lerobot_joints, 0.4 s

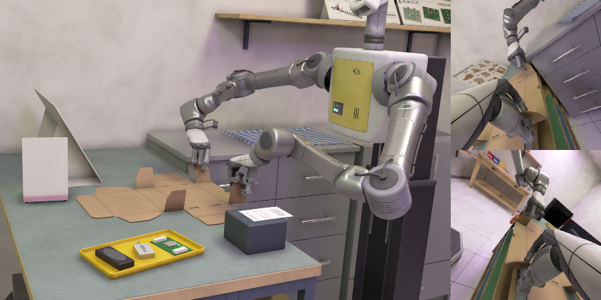R joints 38 70 -51 117 103 -45 -46, 531 -228 39, 5 16 -99, 11 98 16, 4, tips 17 36 122, 19 65 123, 7 48 69, -11 45 62. L joints 35 42 -56 128 43 -56 11, 498 19 39, 9 -15 -99, -36 92 -17, 3, tips 17 -37 121, 19 -65 123, 7 -47 70, -11 -45 62. Torso joints 741. Base. Camera 1139 1469 522, -37 -90 -22, -93 36 6
{"right_j1.pos": 38.3, "right_j2.pos": 69.9, "right_j3.pos": -51.1, "right_j4.pos": 116.8, "right_j5.pos": 102.8, "right_j6.pos": -45.5, "right_j7.pos": -46.4, "right_grip.pos": 4, "right_thumb_x.pos": 17.2, "right_thumb_y.pos": 35.9, "right_thumb_z.pos": 122.4, "right_index_x.pos": 18.6, "right_index_y.pos": 64.5, "right_index_z.pos": 123.0, "right_middle_x.pos": 7.3, "right_middle_y.pos": 47.7, "right_middle_z.pos": 69.4, "right_ring_x.pos": -10.7, "right_ring_y.pos": 45.5, "right_ring_z.pos": 62.2, "left_j1.pos": 34.5, "left_j2.pos": 42.4, "left_j3.pos": -56.1, "left_j4.pos": 128.5, "left_j5.pos": 43.3, "left_j6.pos": -56.2, "left_j7.pos": 11.2, "left_grip.pos": 3, "left_thumb_x.pos": 17.5, "left_thumb_y.pos": -36.9, "left_thumb_z.pos": 121.5, "left_index_x.pos": 18.5, "left_index_y.pos": -65.1, "left_index_z.pos": 123.3, "left_middle_x.pos": 7.2, "left_middle_y.pos": -47.5, "left_middle_z.pos": 69.9, "left_ring_x.pos": -11.0, "left_ring_y.pos": -44.6, "left_ring_z.pos": 62.5, "t1.pos": 741.0, "forward.pos": 0.0, "left.pos": 0.0, "turn_left.pos": 0.0}

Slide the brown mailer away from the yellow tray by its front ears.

{"right_j1.pos": 38.4, "right_j2.pos": 69.9, "right_j3.pos": -51.1, "right_j4.pos": 116.7, "right_j5.pos": 102.8, "right_j6.pos": -45.5, "right_j7.pos": -46.5, "right_grip.pos": 26, "right_thumb_x.pos": 14.5, "right_thumb_y.pos": 20.5, "right_thumb_z.pos": 122.4, "right_index_x.pos": 16.0, "right_index_y.pos": 80.8, "right_index_z.pos": 123.8, "right_middle_x.pos": 6.3, "right_middle_y.pos": 46.8, "right_middle_z.pos": 78.9, "right_ring_x.pos": -10.7, "right_ring_y.pos": 44.1, "right_ring_z.pos": 70.2, "left_j1.pos": 34.5, "left_j2.pos": 42.3, "left_j3.pos": -56.1, "left_j4.pos": 128.4, "left_j5.pos": 43.4, "left_j6.pos": -56.1, "left_j7.pos": 11.2, "left_grip.pos": 26, "left_thumb_x.pos": 14.6, "left_thumb_y.pos": -20.2, "left_thumb_z.pos": 122.5, "left_index_x.pos": 16.9, "left_index_y.pos": -81.2, "left_index_z.pos": 123.4, "left_middle_x.pos": 7.2, "left_middle_y.pos": -47.5, "left_middle_z.pos": 76.4, "left_ring_x.pos": -11.0, "left_ring_y.pos": -43.6, "left_ring_z.pos": 70.5, "t1.pos": 740.9, "forward.pos": 0.2, "left.pos": 0.0, "turn_left.pos": 0.0}
